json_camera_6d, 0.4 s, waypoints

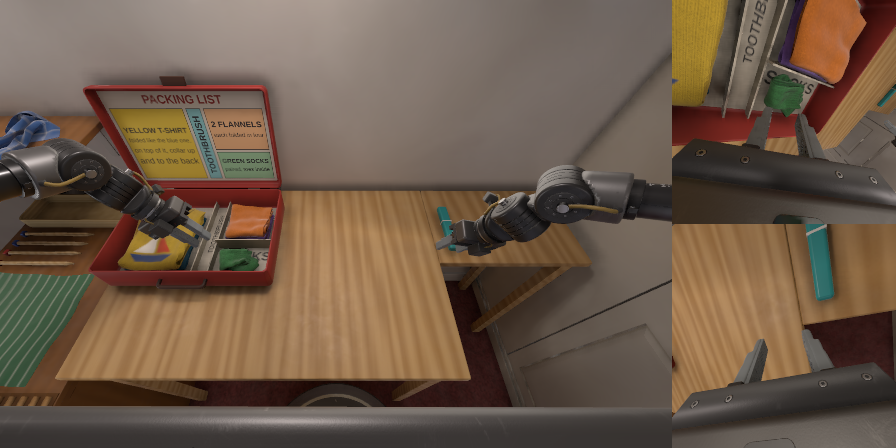R 301 59 698, -25 34 90, 97 15 22, 49. L -353 38 689, 50 54 67, 85 -44 -28, 33. Base. Head 0 52. Camera 691, 0 -62 -79
{"right": {"position": [0.301, 0.059, 0.698], "rotation": [0.057, -0.927, 0.370, 0.966, 0.145, 0.216], "gripper": 0.049}, "left": {"position": [-0.353, 0.038, 0.689], "rotation": [-0.144, -0.715, 0.684, 0.854, -0.439, -0.279], "gripper": 0.033}, "base": [0.000, 0.000, 0.000], "head": [0.002, 0.906]}

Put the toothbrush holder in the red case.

{"right": {"position": [0.359, 0.035, 0.754], "rotation": [0.005, -0.998, 0.060, 1.000, 0.005, 0.002], "gripper": 0.053}, "left": {"position": [-0.354, 0.038, 0.689], "rotation": [-0.145, -0.715, 0.684, 0.853, -0.441, -0.280], "gripper": 0.033}, "base": [0.000, 0.000, 0.000], "head": [0.002, 0.906]}
